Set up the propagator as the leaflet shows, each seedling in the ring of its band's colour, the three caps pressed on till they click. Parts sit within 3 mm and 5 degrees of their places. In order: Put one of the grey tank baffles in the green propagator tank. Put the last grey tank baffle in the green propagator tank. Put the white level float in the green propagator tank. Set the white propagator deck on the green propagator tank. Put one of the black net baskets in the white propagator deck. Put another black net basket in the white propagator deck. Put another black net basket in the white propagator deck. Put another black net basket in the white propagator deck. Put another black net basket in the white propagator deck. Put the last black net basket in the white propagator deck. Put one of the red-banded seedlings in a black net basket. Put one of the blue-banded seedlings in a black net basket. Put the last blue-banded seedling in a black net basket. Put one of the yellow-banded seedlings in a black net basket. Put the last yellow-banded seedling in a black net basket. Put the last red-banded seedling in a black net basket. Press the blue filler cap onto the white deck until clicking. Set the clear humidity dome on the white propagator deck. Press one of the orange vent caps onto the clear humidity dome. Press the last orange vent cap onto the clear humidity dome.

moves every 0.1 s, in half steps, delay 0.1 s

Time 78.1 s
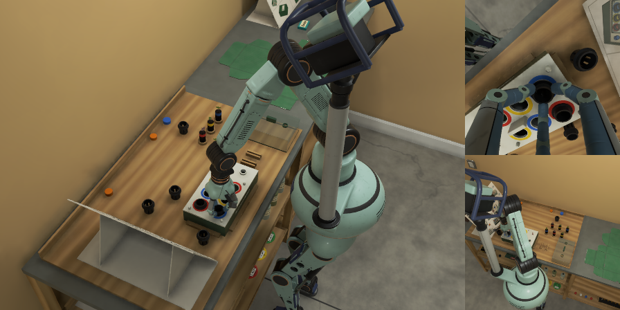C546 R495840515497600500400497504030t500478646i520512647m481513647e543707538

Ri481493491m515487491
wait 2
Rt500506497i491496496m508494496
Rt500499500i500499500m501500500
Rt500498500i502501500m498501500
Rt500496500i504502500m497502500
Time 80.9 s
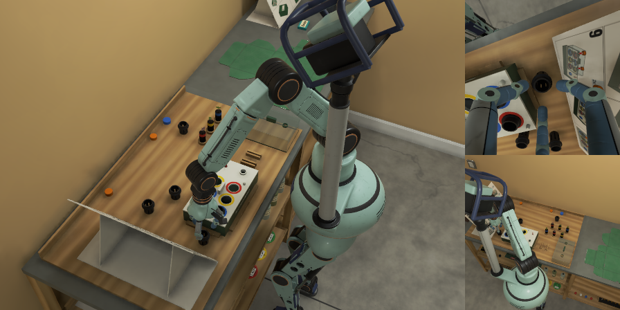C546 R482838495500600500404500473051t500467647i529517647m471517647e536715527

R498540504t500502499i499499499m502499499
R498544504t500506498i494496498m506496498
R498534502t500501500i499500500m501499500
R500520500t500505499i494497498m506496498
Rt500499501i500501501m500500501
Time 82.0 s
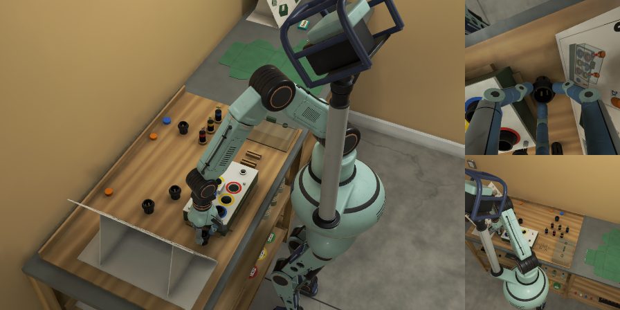C546 R482847495500600500404500473035t500475647i523513646m478513646e532719525

Rt500505500i496497500m504498500
Rt500503498i496498498m504498498
Rt500507496i490494495m510494495
Rt500512494i484491492m516491492
Rt500513495i484490492m517491492
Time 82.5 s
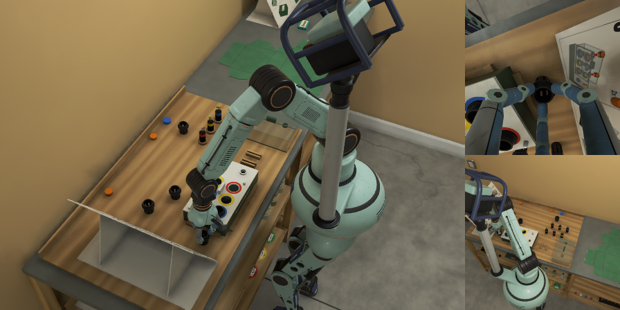C546 R482847495500600500404500473030t500478646i521512647m480512647e532719525

Rt500512495m517491491
hold
hold
R498484500
R494466505500498500500
R482450522500492500500
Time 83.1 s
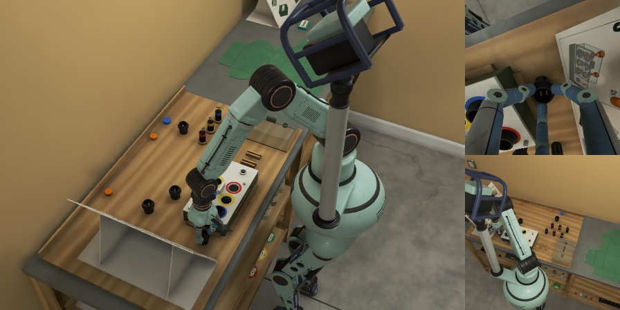C546 R482846495500600500404500473030t500479646i520513646m480511647e532718526

R466440538502488500500
R453436551502484500500m518492491
R446438558500480500500
R444438562500480500500
R451438564502480500500
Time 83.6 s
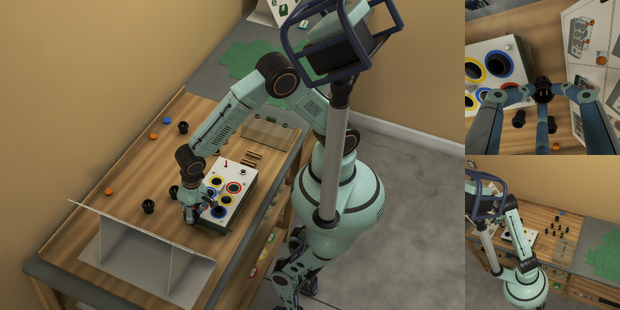C546 R472830506500600500408500461030t500479646i520513646m480511647e535713534

R473436561502478500500
R501432562500476500500
R533434559500478500500
R554438554502480500500
R562442548502480500500t500511496i484489491m519493491
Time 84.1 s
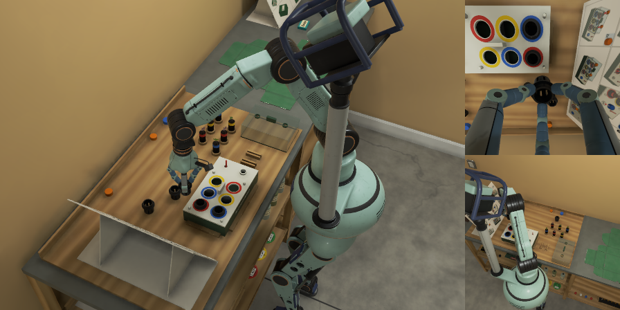C546 R469812523500600499418500443030t500479646i520513646m480511647e542707544

R557450544502482500500
R548478535502486498500
R537510528502488498500
R526550519500492498500
R518578514500494500500
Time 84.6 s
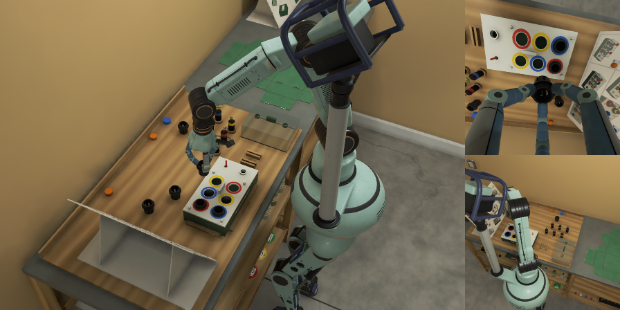C546 R484805534500600500429500430030t500479646i521513646m480512647e557699550

R511592509
R506590503
R504570502
R502548502
R500524500
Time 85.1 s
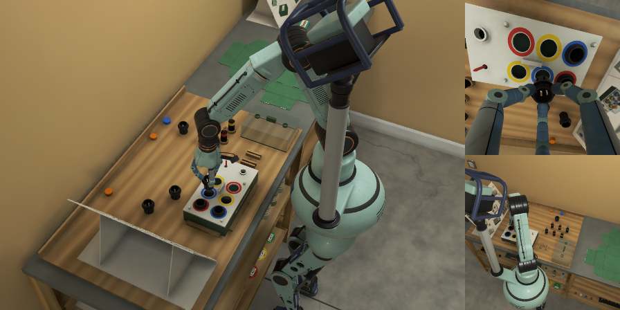C546 R486827536500600500430500429030t500479646i521513646m480512647e547704548

hold
hold
R502504500498498502500
R502510502497498506500
R502518502496500504500
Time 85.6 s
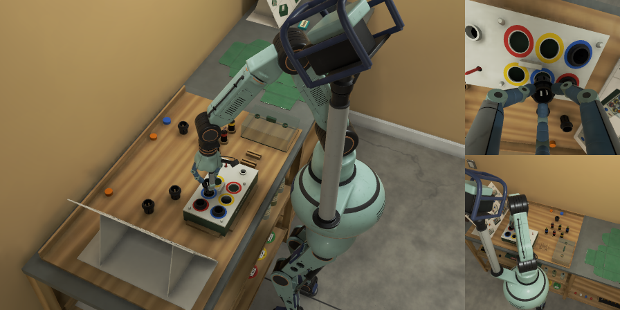C546 R486829536499600499430499428030t500479646i521513646m480512647e546704548

R502524500
R500534500
R500540500
R500536500t500510496i483489491m519493490
R500528500500500502500
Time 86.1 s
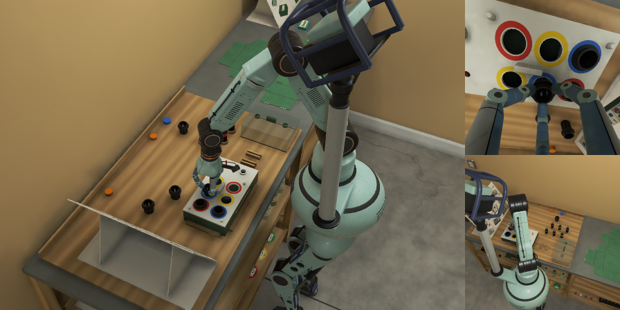C546 R486837536498600498430497428030t500479646i521513646m480512647e542707548

R500514500
R500504500
hold
hold
Rt500505498i491494496m510497496
Rt500500499i499500500m501500500
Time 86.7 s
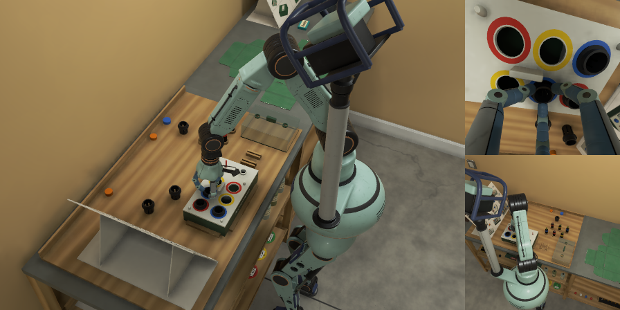C546 R486841536497600498430496428030t500479646i521513647m480512646e540708548

Rt500498500i502501500m498501500
Rt500496500i504502500m496502500
hold
Rt500497500i502501500
hold
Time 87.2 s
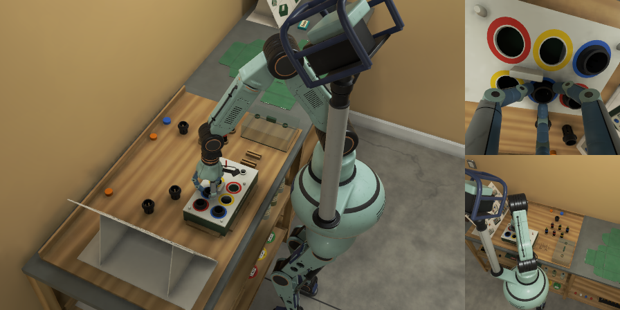C546 R486841536497600498430496428037t500475646i524514647m477514647e540708548

Rt500498500i500499500
R500492500
R500476500
R490470499m499500500
R471474495
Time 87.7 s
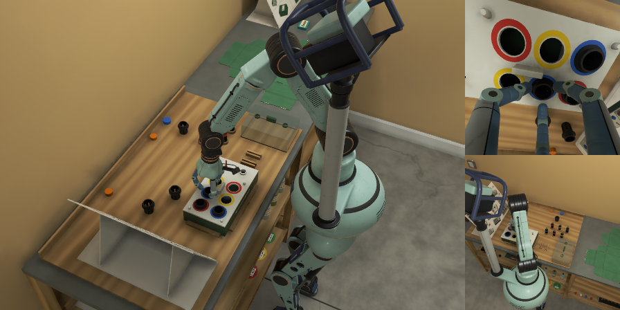C546 R486837536497600498431496428040t500472646i524514647m476514647e541707548

R447480490500500498500t500498501i501501500m498501500
R420488485
R402494483502500498500t500497500i502502500m498501500
R398500483t500498500i502501500
R397502481502500500500t500497500i503501500m498501500
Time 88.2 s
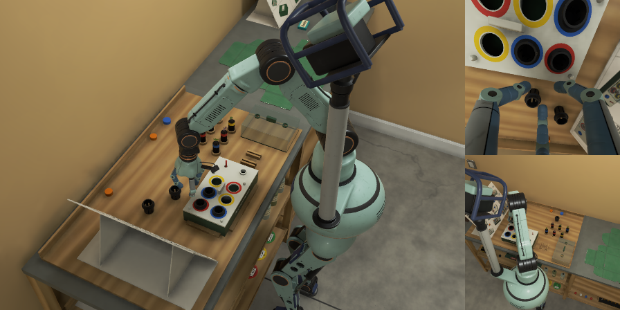C546 R464834532499600499430498428045t500469647i526515647m474515647e531715545

R395504481i502501500m498501500
R397508481500500500500t500498500i502501500m497501500
R402512483500500500500m498501500
R418516487502500500500t500499500i501501500
R445520490t500499500i501501500
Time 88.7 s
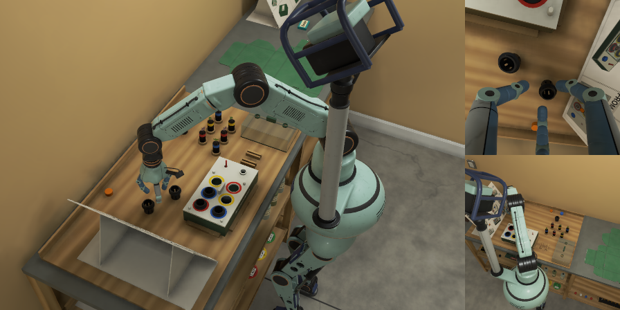C546 R439835528501600500430500428050t500467647i528516647m471517647e517730542

R471516493
R490508497
hold
hold
hold
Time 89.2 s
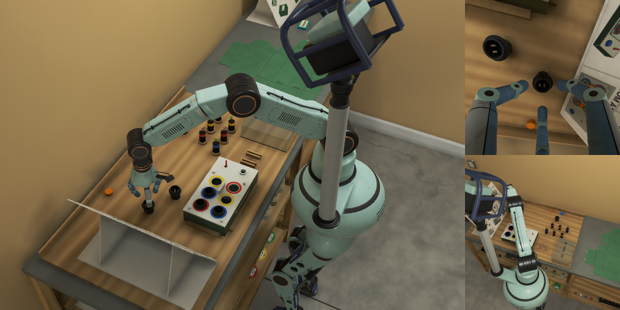C546 R434838527500600500430500428051t500466647i529517647m471517647e511738540

R498518502
R496538502t500501500i499499500m501500500
R496544500t500505499i494497499m506497499
R498534500t500503500i497498500m503498500
R500520500t500505499i494496498m506496498
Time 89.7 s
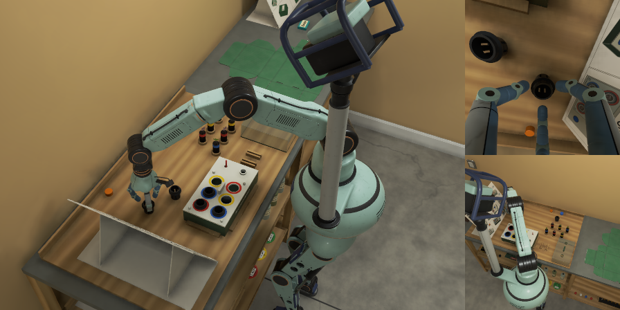C546 R433846527500600500430500428046t500469646i527516646m473516646e509742540

Rt500500501i501500500m499500500
Rt500499500
Rt500504500i497499501m502499501
Rt500505500i497498501
Ri496498500
Rt500505500i495497500m504498500
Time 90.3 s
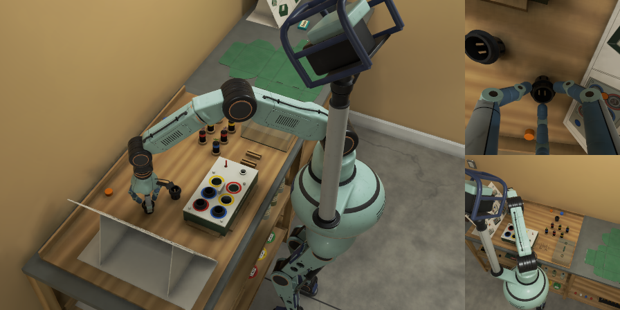C546 R433847527500600500430500428037t500474646i523513647m477513647e509743540

Rt500505500i495497500m504498500
Rt500505500m504498500
Rt500503499i496498498m504498498
Rt500507496i489494494m510494495
Rt500512494i484491491m516490492
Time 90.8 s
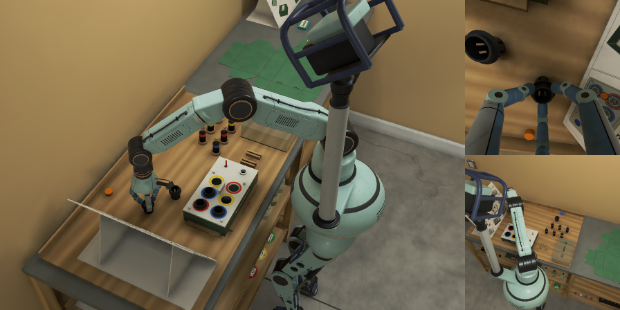C546 R433847527500600500430500428031t500477647i521512647m479512647e509743540

Rt500513494i483490491m517490491
Rt500512495i483491491
hold
hold
R502484500i482491491
